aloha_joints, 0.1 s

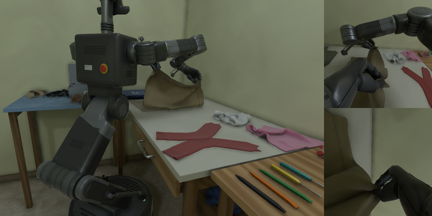R joints 107 34 -119 88 -119 109 -122, 499 -362 974, -49 -64 -59, 84 -52 -15, 1, tips 15 36 125, 20 51 126, 5 52 125, -12 47 121, -27 49 109. L joints 101 24 -90 124 73 -39 93, 292 -145 1068, -44 -56 -70, -81 58 4, 2, tips 15 -36 125, 22 -52 126, 5 -53 126, -13 -48 123, -28 -49 109. Torso joints 280. Base. Camera -771 -694 1139, 87 41 -26, 43 -90 4
[1.756, 0.415, -1.562, 2.158, 1.267, -0.679, 1.629, 0.02, 0.015, -0.036, 0.125, 0.022, -0.052, 0.126, 0.005, -0.053, 0.126, -0.013, -0.048, 0.123, -0.028, -0.049, 0.109, 1.864, 0.598, -2.076, 1.542, -2.070, 1.895, -2.125, 0.01, 0.015, 0.036, 0.125, 0.020, 0.051, 0.126, 0.005, 0.052, 0.125, -0.012, 0.047, 0.121, -0.027, 0.049, 0.109, 0.280, 0.000, 0.000, 0.000]

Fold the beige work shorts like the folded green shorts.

[1.742, 0.336, -1.548, 2.162, 1.173, -0.722, 1.744, 0.00, 0.019, -0.073, 0.108, 0.019, -0.032, 0.117, 0.005, -0.042, 0.121, -0.012, -0.047, 0.122, -0.028, -0.049, 0.109, 1.878, 0.673, -2.097, 1.621, -2.091, 1.890, -2.111, 0.00, 0.019, 0.071, 0.108, 0.019, 0.032, 0.117, 0.005, 0.042, 0.120, -0.012, 0.047, 0.121, -0.027, 0.049, 0.109, 0.281, 0.000, 0.000, 0.000]
